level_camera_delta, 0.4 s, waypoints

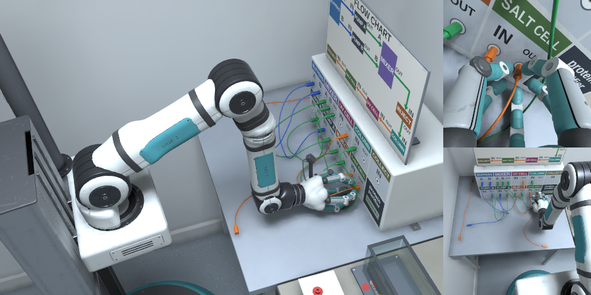R 247 1117 873, 93 26 26, 17 30 -94, 30, tips 0 -22 147, 21 -7 147, 14 19 147, -14 18 147, -22 -7 147. Camera 1170, -7 72 69, 99 10 0

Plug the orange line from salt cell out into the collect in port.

R475485493492505529499i500500500m500499500r500500500l500500500
